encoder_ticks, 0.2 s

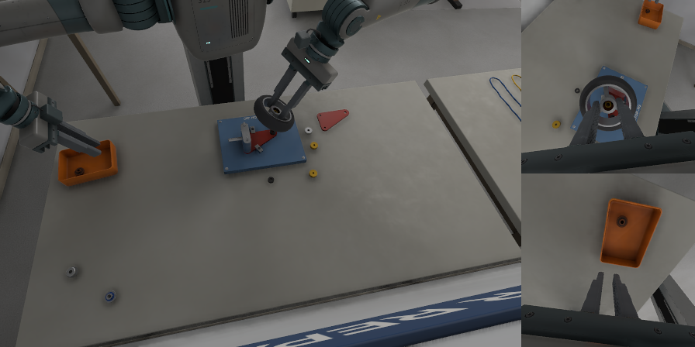R joints 95 97 -84 122 114 -91 -60, 365 -469 898, 0 34 -94, -100 4 2, 19. L joints 110 39 -96 125 110 -58 15, 470 24 965, 0 -49 -87, -93 -32 18, 34. Torso joints 563. Base. Camera 896 -216 1508, -42 20 -88, 38 92 2
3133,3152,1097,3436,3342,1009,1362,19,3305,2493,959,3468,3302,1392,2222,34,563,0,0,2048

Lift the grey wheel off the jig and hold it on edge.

3135,3122,1080,3440,3468,1114,1370,19,3257,2570,976,3490,3332,1511,2314,0,563,0,0,2048
